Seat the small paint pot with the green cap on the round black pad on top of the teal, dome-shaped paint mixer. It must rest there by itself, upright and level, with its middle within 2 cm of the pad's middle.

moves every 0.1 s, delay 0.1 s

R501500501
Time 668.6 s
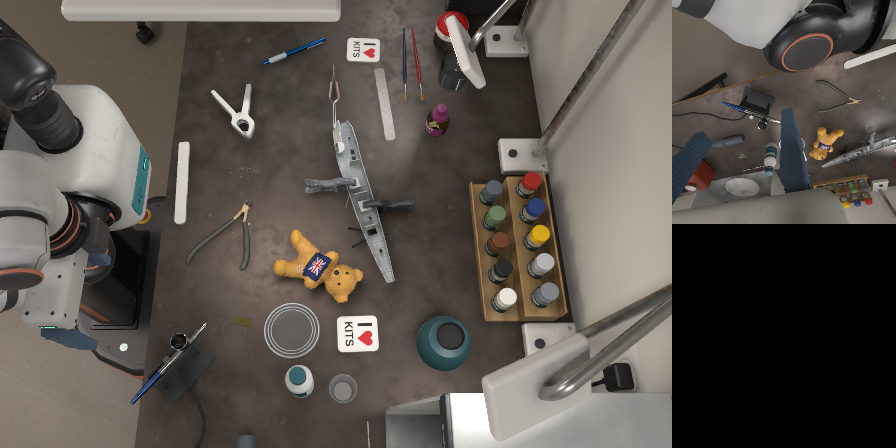C567 R425673310500600500500500600096e372649285

R501498501
R501493501e500494499
R500486501e500486498
R500481501e500481498
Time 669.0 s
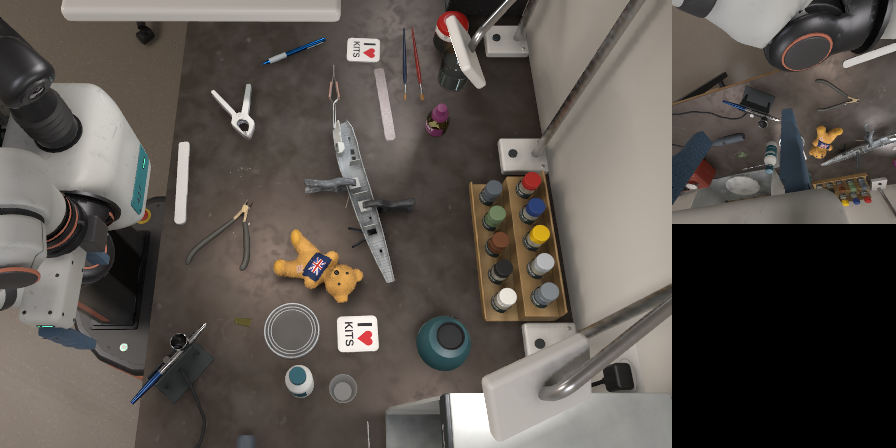C567 R425671310500600500500500600096e372648286

R501476501e500478501
R501475501e500477503
R501478502e500479500
R501478501e501479499
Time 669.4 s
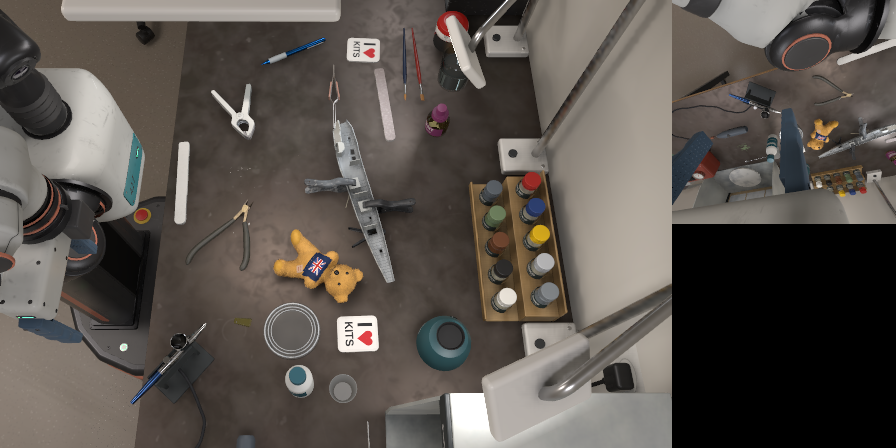C567 R425660310500600500500500600096e371636287

R501479501e501479498
R501478501e501480498
R501479501e500480499
R501479501e501480499
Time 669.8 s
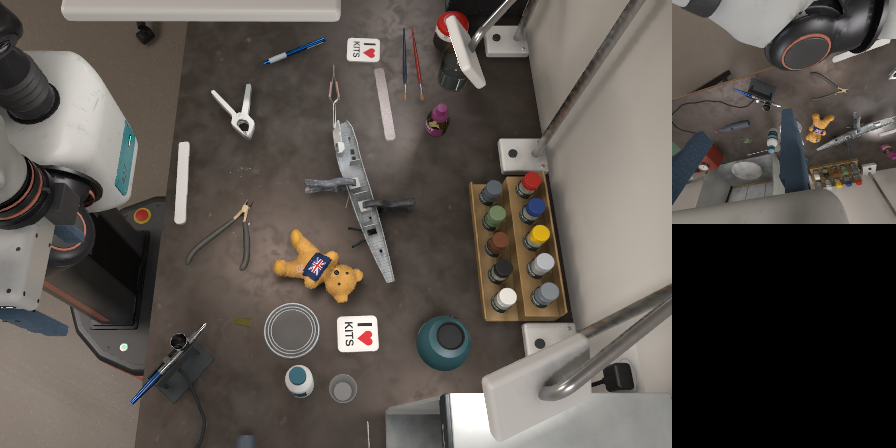C567 R425651310500600500501500600096e372629286

R501479501e500480498
R501479501e500480498
R501480502e500480498
R501482502e500481497
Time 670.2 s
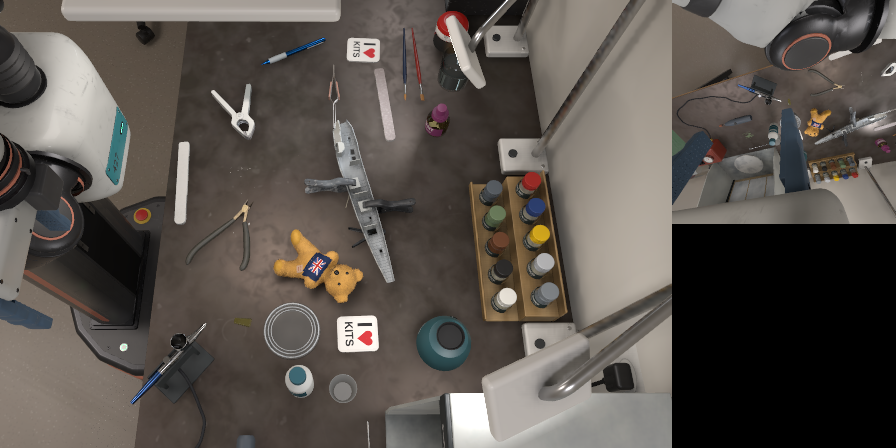C567 R425642310500600500501500600096e372620286

R501487501e501485494
R501493501e501492495
hold
hold
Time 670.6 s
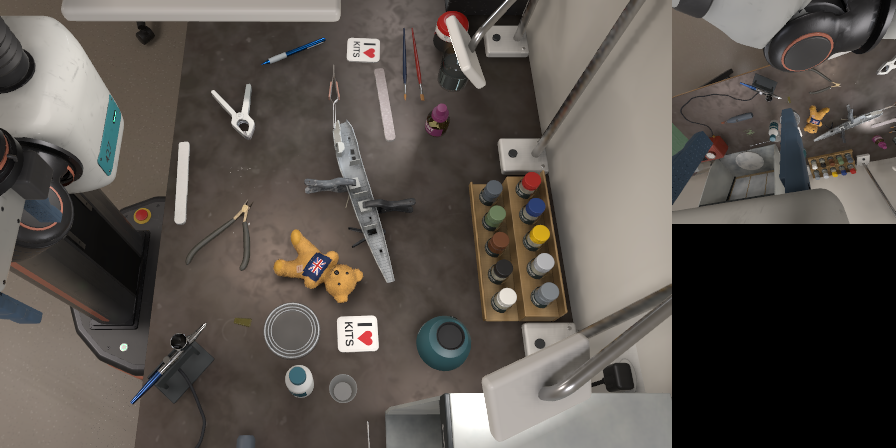C567 R425637310500600500500500600096e372613285

hold
hold
R507500500503500498489
R514501498506499496471
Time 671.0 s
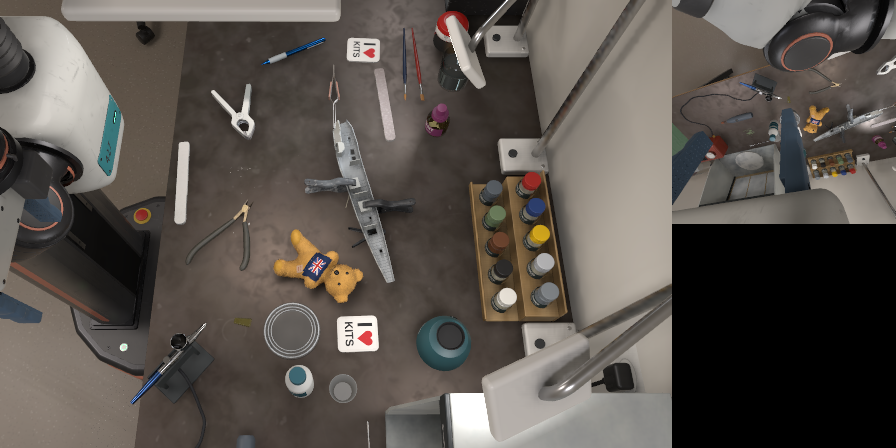C567 R426637310501600502501498600096e372614284

R521503496509499495500
R526504495512500494460
R528504496514500493472
R527504498514500494478
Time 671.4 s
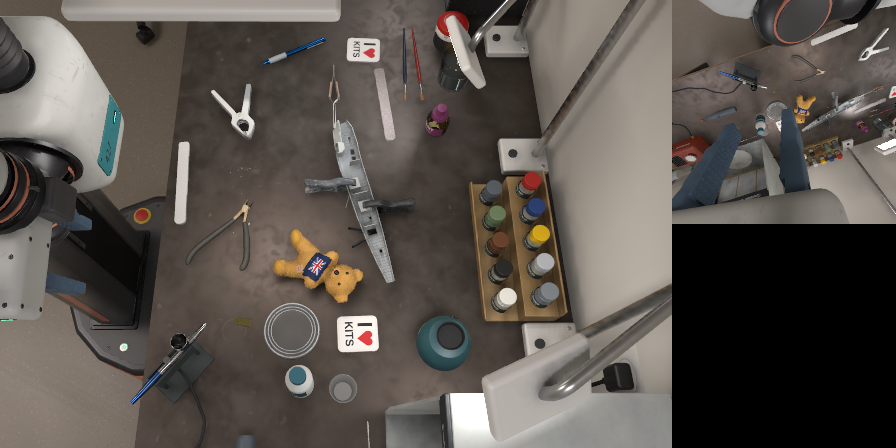C567 R436639307510598520499480598048e382621271

R526504500513500495500
R526504502513501495500
R525504503514502496500
R524504504514502497500
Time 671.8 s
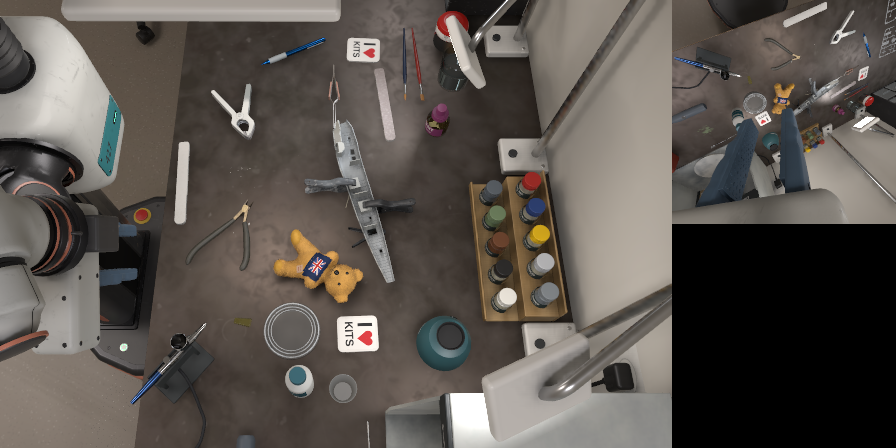C567 R446641307516591537498463593034e390630263

R520504504511501498500
R513502504507501499500
R506500503
R501499502501500500500
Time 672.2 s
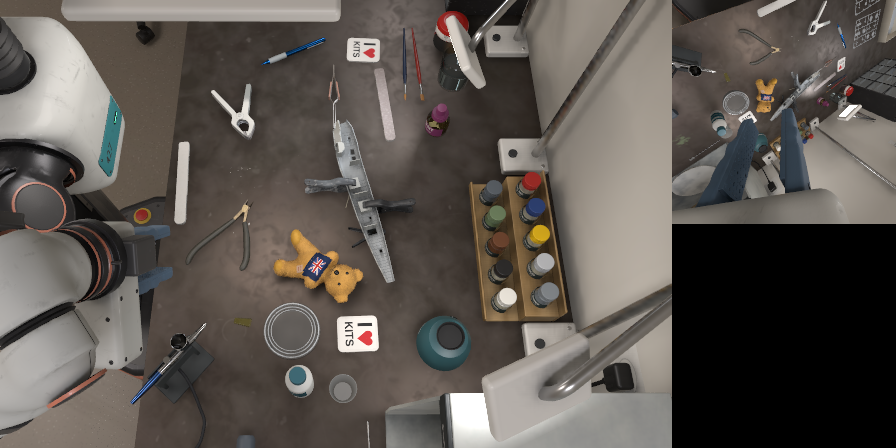C567 R454642308519584550498449586034e399639258

hold
R501500501
hold
R504498504502501499500
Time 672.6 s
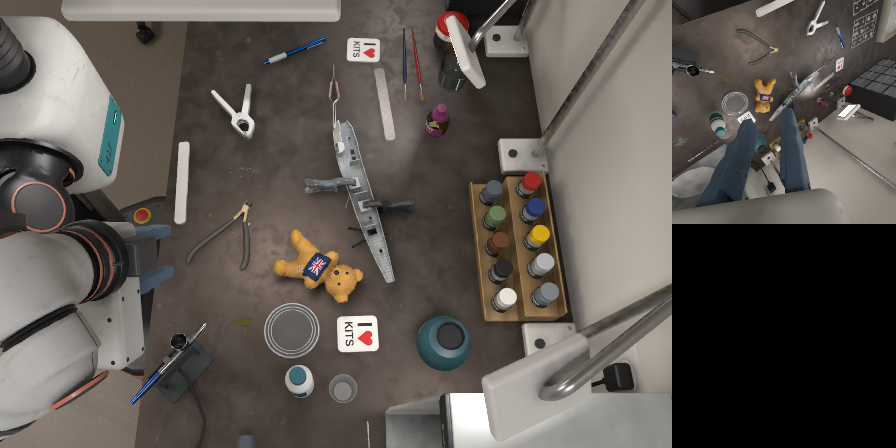C567 R454642308519584551498449586034e399640258

R513495509507502498500
R527492516513504498500
R541488519519508497500
R553486518523512496500
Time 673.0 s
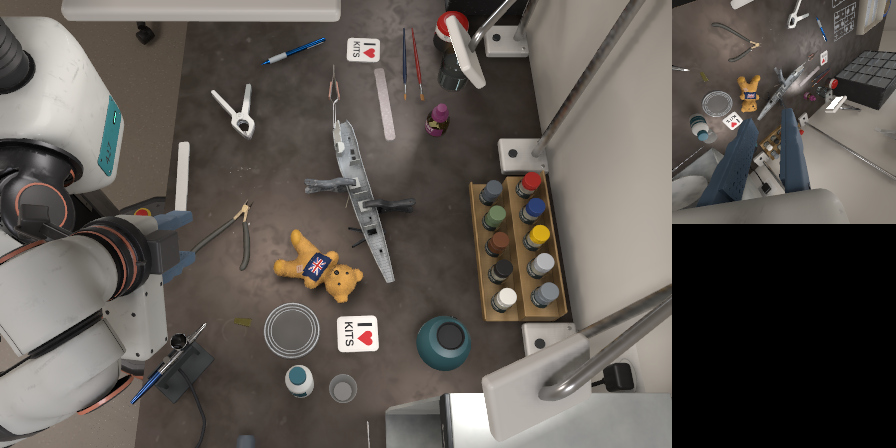C567 R464639314525573564501434575034e401637258

R562486512524516495500
R566488503523520496500
R562492495521521497500
R553496490516520497500
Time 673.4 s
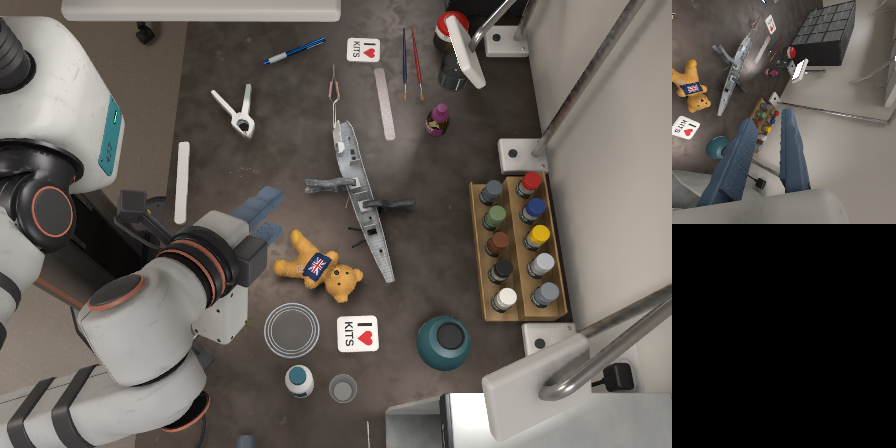C567 R488635316544550574512415551034e404634259

R539499489510516498500
R522500493505510499500
hold
hold
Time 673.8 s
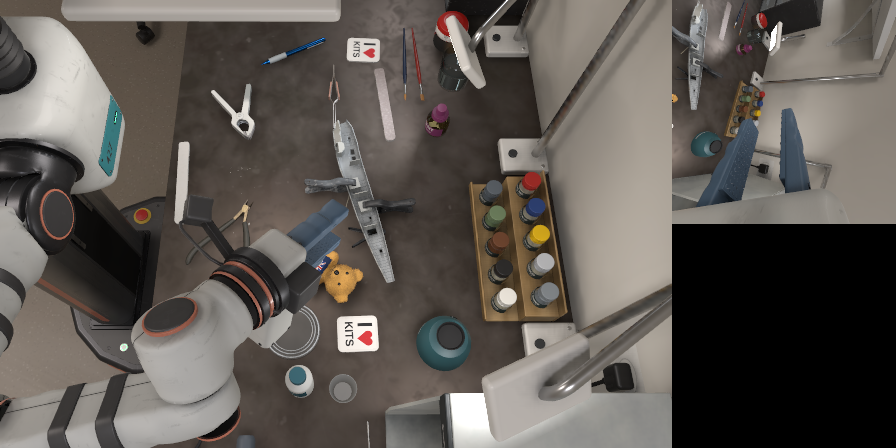C567 R502635312559540571518408536034e408634259

R500499501
hold
R500500501504503504500
R500500501516511519500
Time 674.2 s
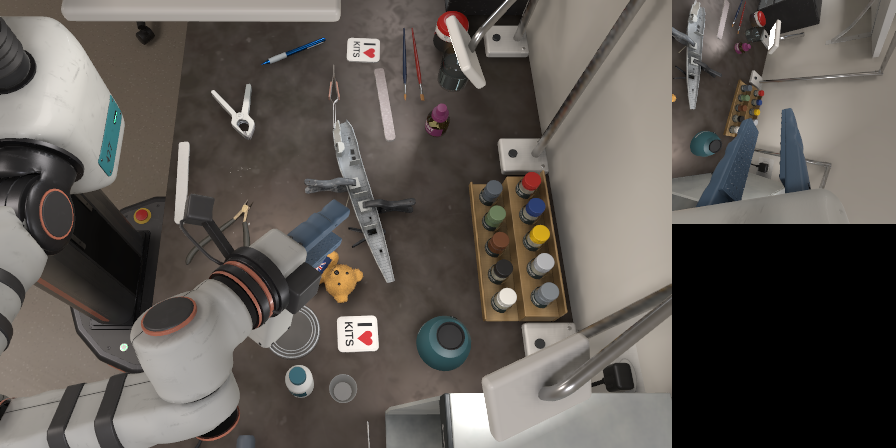C567 R502635312559539570521408533034e408634259

R500500501528518533500
R500500502532520538500
R500499502532521539500
R500499501532521539500
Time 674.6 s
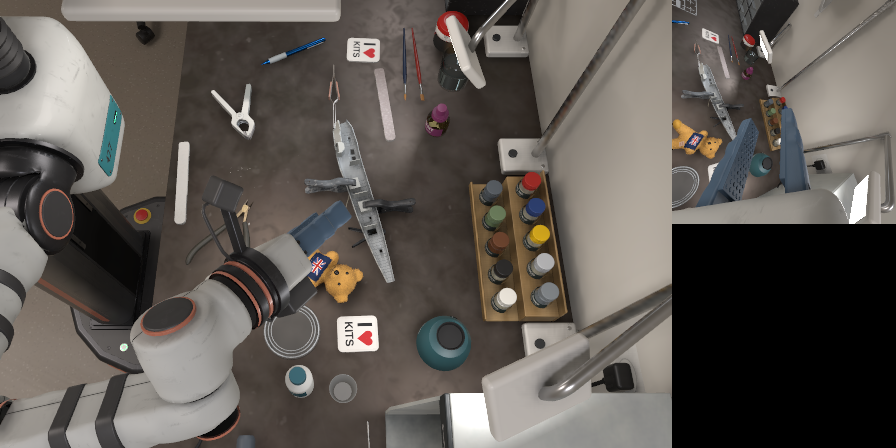C567 R502635312559539571564424488034e408635259

R500500501532521539500
R500500501533521539500
R500500501533521538500
R500500501532521538500
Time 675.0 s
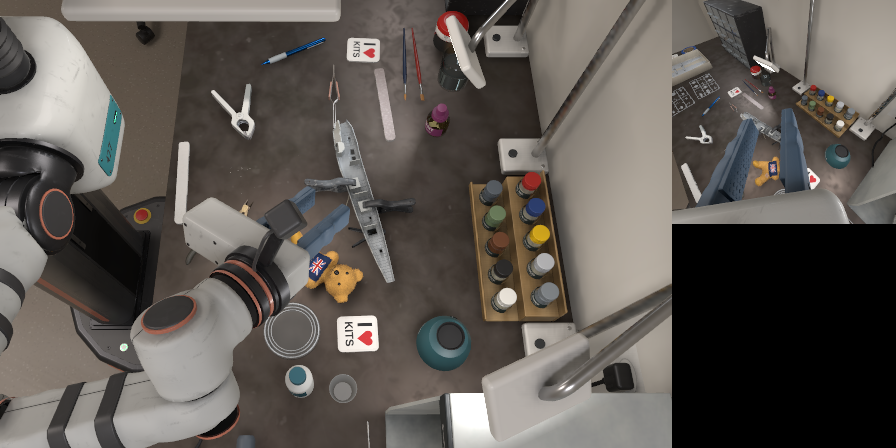C567 R502635312559539570577498436034e408634259

R500500501532521539500
R500500501533521539500
R499498503531518534500
R499494509525508519500
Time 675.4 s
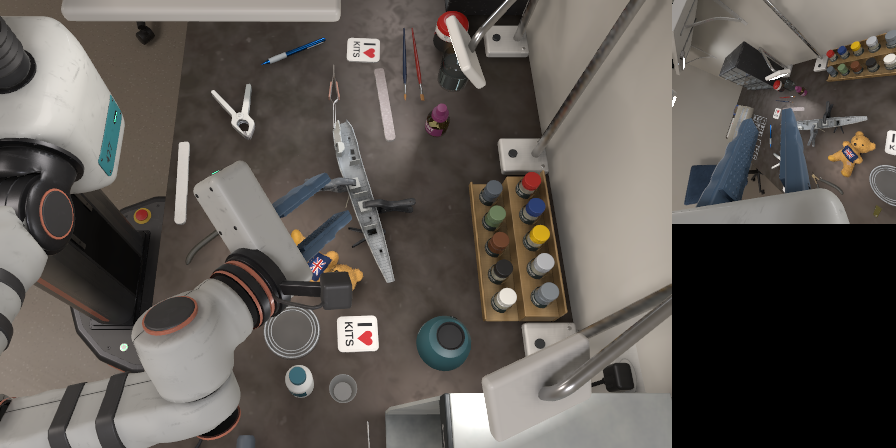C567 R502635312559538571537566434034e408634259

R500490515521500506500
R500488516519497501500
R499488515518497500500
R498488513519498500500
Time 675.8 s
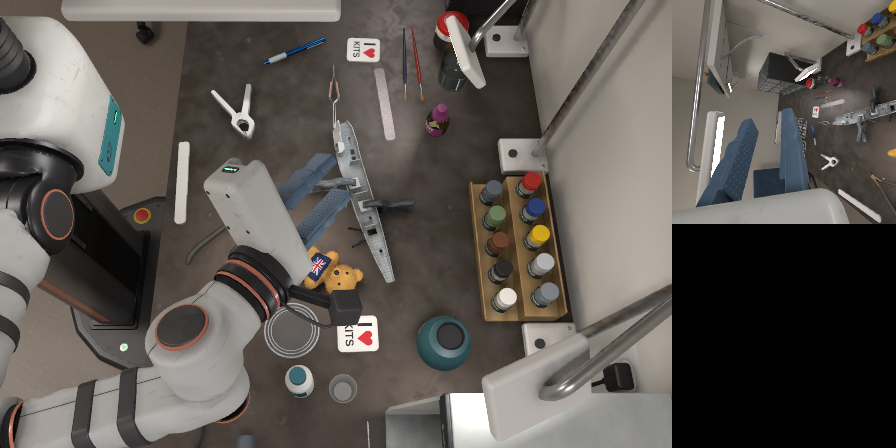C567 R502630318555519581533584458034e409639258

R498488512519498501500
R497487511519498501500
R497487510518498501500
R496487509518498502500
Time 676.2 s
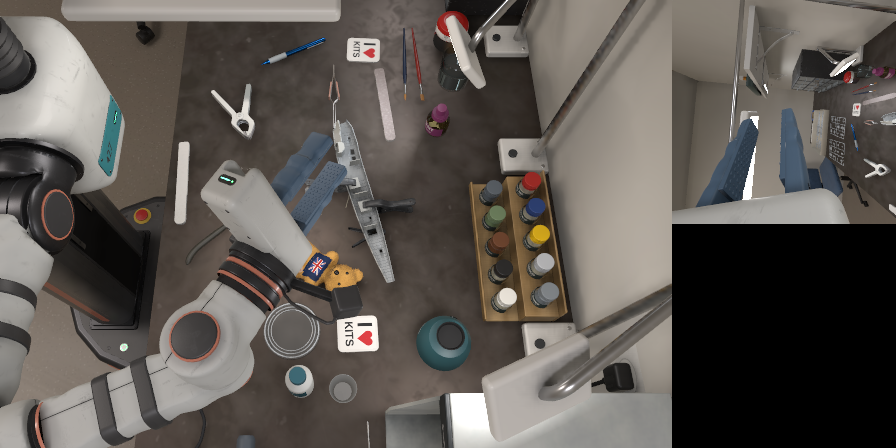C567 R501625322553498585532593481034e410645256

R495487508519498503500
R495487506519498503500
R495487505518498503500
R496488504518498503500
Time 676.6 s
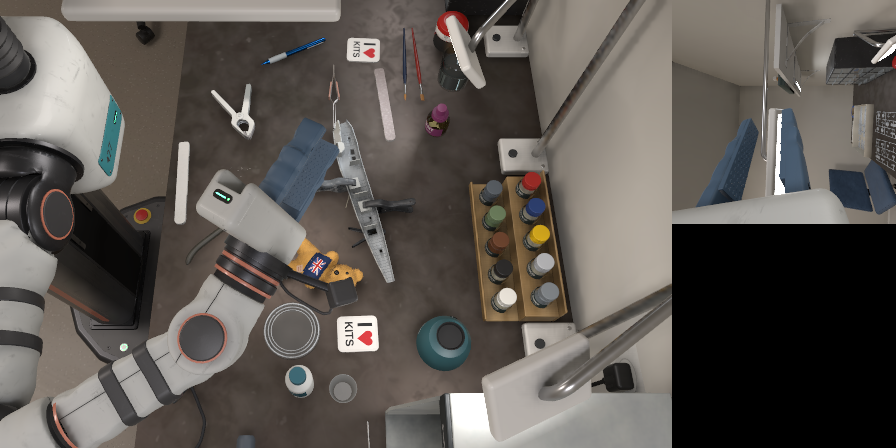C567 R499620324551477583528595509034e411654255

R497488501519499503500
R500487497518502503500
R505486493517504504500
R509484489517505507500
